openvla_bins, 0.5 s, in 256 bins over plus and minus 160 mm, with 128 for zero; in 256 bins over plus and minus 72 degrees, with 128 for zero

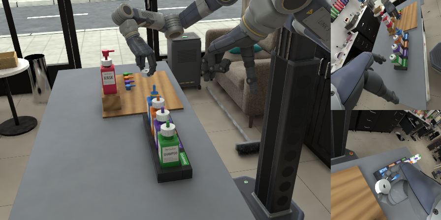R -76 -157 1268, 3 88 47, 65 34 -68, 35, tips 15 21 124, 24 71 125, 6 71 125, -10 43 56, -22 42 51. L 144 -64 706, 4 88 47, 70 31 -65, 96, tips 15 12 123, 23 -106 124, 6 -106 125, -10 -40 66, -21 -39 60. Base. Camera 627, -3 -88 -46

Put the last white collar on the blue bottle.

137 143 43 127 109 118 54 129 130 128 128 126 128 128 126 128 128 128 128 128 128 128 128 129 128 128 128 128 255 128 128 128 128 128 128 128 128 128 128 128 128 128 128 128 128 128 128
